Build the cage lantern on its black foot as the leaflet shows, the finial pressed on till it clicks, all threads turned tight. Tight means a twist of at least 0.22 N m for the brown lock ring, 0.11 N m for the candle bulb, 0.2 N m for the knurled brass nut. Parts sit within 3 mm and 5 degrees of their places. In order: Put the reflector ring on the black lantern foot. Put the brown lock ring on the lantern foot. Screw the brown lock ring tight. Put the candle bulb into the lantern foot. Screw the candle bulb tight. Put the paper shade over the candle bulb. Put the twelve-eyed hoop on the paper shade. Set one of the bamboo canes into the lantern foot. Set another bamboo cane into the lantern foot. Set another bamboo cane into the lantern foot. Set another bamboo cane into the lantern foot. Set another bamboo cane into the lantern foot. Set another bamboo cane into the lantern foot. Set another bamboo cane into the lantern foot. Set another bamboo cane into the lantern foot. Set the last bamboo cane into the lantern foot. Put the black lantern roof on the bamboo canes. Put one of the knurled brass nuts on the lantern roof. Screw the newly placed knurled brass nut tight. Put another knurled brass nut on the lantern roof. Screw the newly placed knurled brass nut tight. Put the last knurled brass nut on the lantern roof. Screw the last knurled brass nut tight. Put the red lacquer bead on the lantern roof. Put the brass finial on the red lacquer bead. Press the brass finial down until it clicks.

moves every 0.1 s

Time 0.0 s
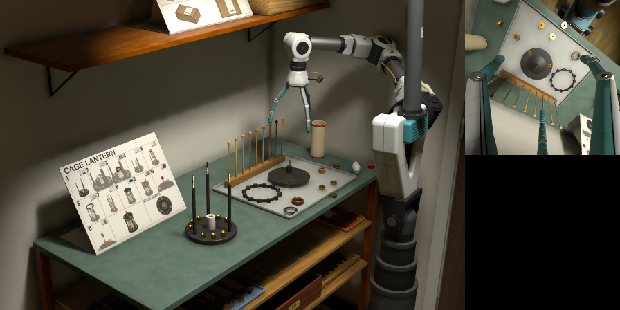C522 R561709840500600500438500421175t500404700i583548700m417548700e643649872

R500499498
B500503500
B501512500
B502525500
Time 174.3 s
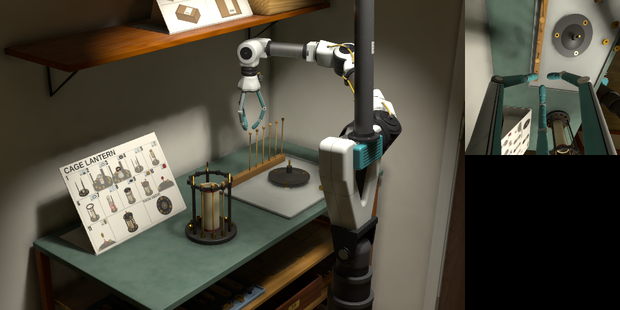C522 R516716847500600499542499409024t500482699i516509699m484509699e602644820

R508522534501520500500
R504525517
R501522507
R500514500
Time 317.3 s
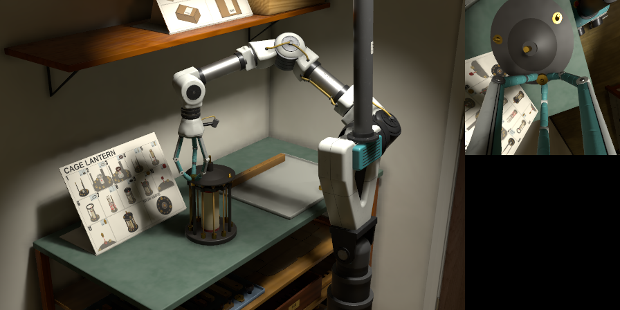C522 R468717732500600500489500401017t500483699i514508699m493510698e546625773

R501499501500508500500
R501499501500513500500
R501499501500513500500
Ri473493490m512470489
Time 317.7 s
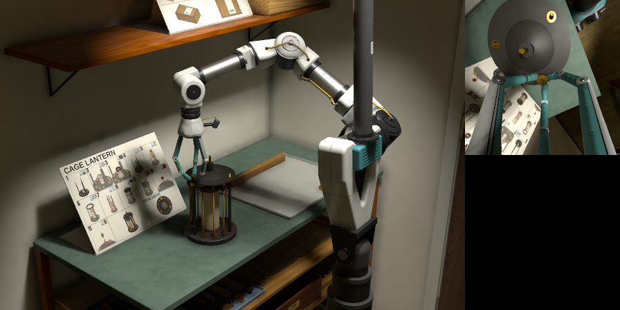C522 R468717732500600500479500402017t500483699i514507699m493510698e546625773

hold
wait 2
R501498500t500511497i486497496m509489496
Rt500501500i500500501m500500501
R501497500t500499500i501500500m499500500
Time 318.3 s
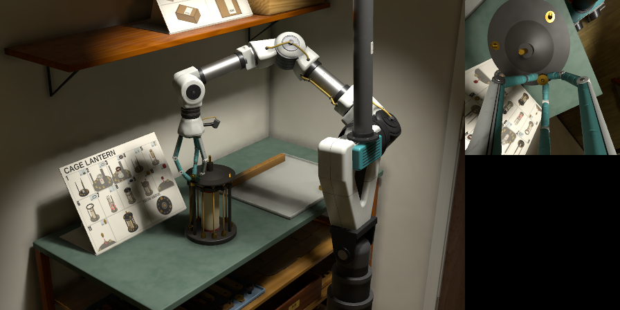C522 R468717732500600500477500403020t500483699i516508700m493513699e546625773

Rt500498500i500500499m497499500
Rt500498500i501501499m497498499
R501497499t500497500m497499500
R501488499t500495500i504503500m490501500
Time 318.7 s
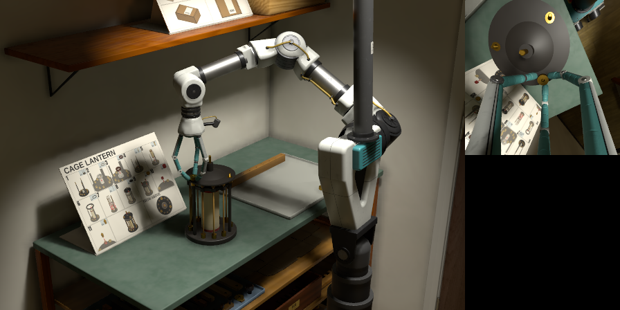C522 R469716732500600500476500403026t500479699i518509699m489513699e547624773

R502477499t500497500m488500500
R506460502500497500500t500498500m491499500
R514450506501493500500m497499500
R531452517501483500500
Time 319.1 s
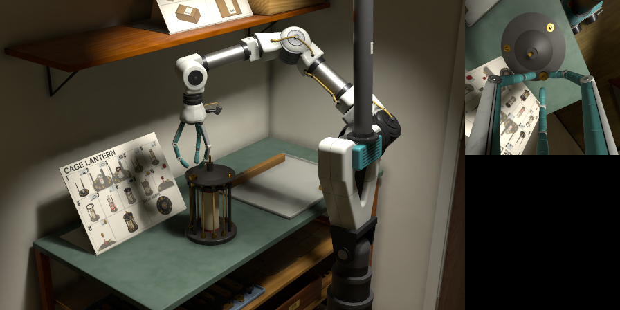C522 R471704734500600500480500402035t500476699i521512699m479513699e550621773

R549462526500474500500
R562482536500467500500m501499500
R569499540500463500500e558500555
R570512542500462500500e559509555
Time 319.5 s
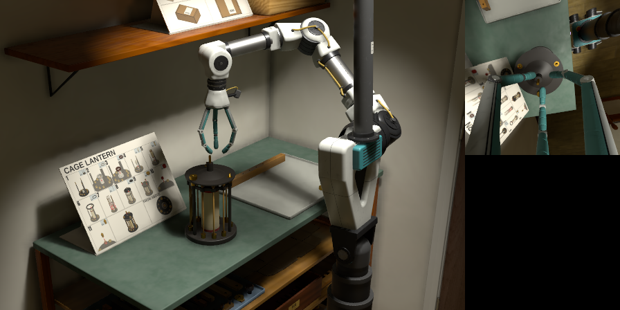C522 R488698743499600500511500401035t500476699i521512699m479512699e567616787

R569518542500461499500e559516554
R567522543500461499500
R565525544501461499500
R564528544501461499500
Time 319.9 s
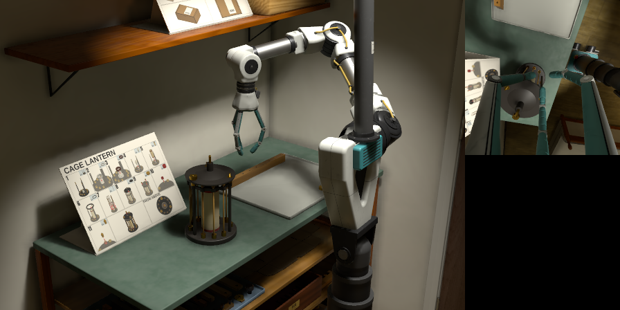C522 R513706760499600500558500418034t500476699i521512699m480512699e587623804

R563530545501461499500
R560533546501461499500e566542536
R558535547501461499500e570544531
R556537547501461499500e570545524
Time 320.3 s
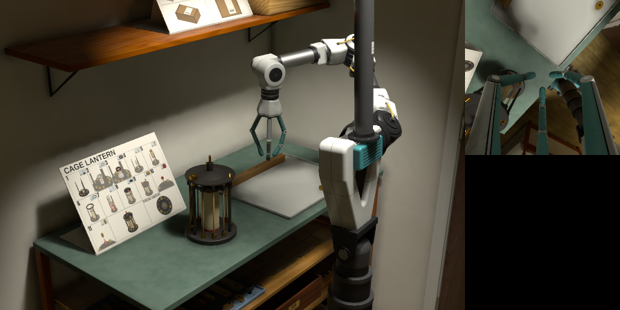C522 R533717775499600500587501451034t500476699i521512699m480512699e609636816

R555539547500461499500e572550519
R554541548500461499500e571552512
R553542548501461499500e572553506
R552542548501461500500e572552498
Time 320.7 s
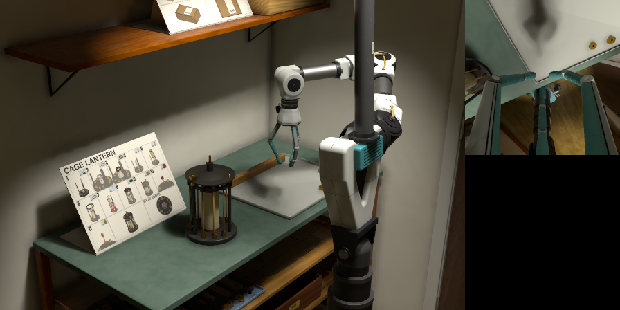C522 R551731792499600499600501493034t500476699i521512699m480512699e632652821

R552541548501461500500e571551491
R552541548501461500500e569551485
R552541548501461499500e565548480
R552541548501462499500
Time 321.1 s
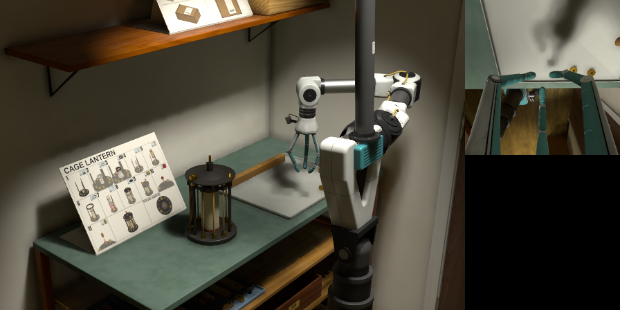C522 R566743806499600499595501531034t500476699i521512699m480512699e655669817

R550540546501463499500
R545535541501467500500
R538529534501472500500
R527521525501479500500
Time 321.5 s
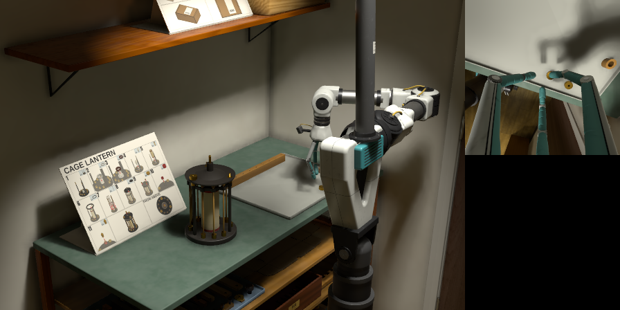C522 R583756821499600499574501567034t500476699i521512699m480512699e670680809

R518514516501486499500
R509507508501492499500
R504502503
hold
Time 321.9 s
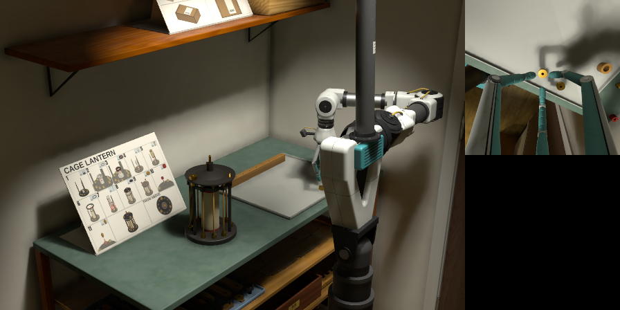C522 R587759825500600500567500574034t500476699i521512699m480512699e673682806

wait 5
R499498499
hold
hold
hold
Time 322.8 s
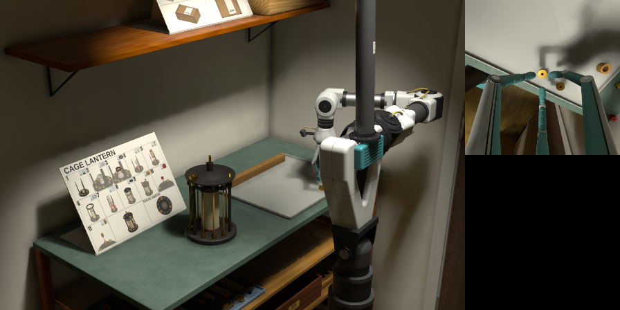C522 R586759825500600500567500574034t500476699i521512699m480512699e673682806

hold
R500506498500500501500
R500514498
R501521497
R500523498
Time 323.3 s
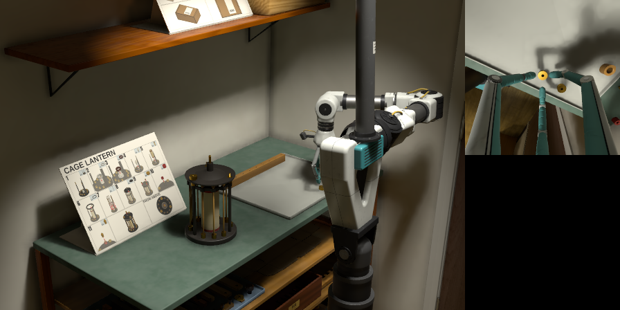C522 R586763825500600500568501574034t500476699i521512699m480512699e673682806

R500521498
R500518498
R500511499
hold
